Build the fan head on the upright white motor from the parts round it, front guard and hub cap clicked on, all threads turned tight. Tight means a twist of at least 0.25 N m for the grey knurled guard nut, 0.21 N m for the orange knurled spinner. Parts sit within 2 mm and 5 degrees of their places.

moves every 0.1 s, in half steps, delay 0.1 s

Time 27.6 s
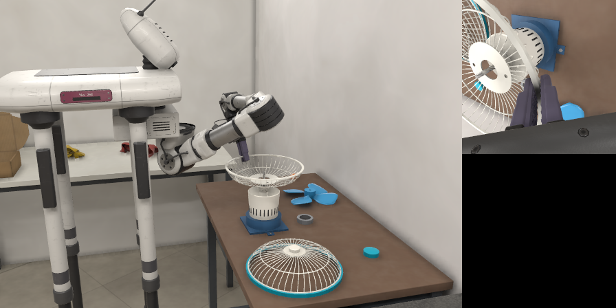C517 R512627645523588459455547576007e525569582

hold
hold
hold
R500508500496500500500
R500518500496502500500
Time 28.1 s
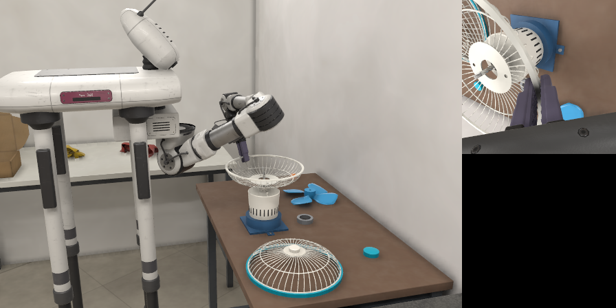C517 R512627645523588459455547576007e524569582

R500526500
R500528500
R500526500
R500524500
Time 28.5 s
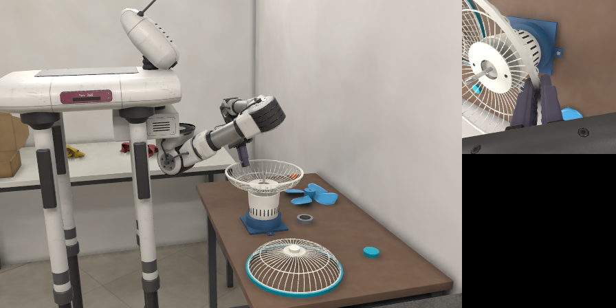C517 R512632645523588458455548576007e526571584

R498522500
R500522500
R500514500
hold
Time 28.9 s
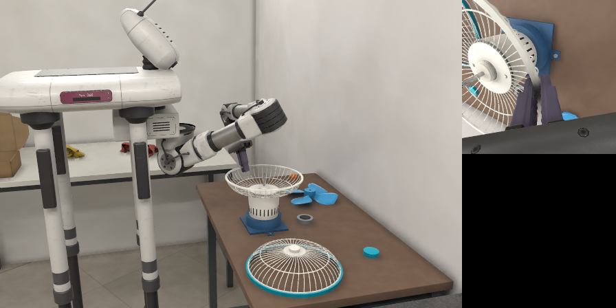C517 R512637645523588458455548575007e527572585

hold
R500500500500500500525
hold
hold
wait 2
